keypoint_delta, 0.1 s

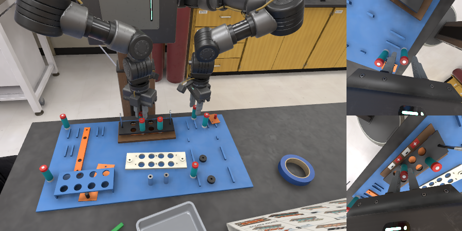R -94 576 606, 0 100 0, 93 0 -37, 20. L 117 593 675, 0 100 1, -39 -1 92, 41. Base. Camera 662, 3 69 73, 100 -5 0

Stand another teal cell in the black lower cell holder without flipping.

R500502500518500493483500507 L500500500 B500500500
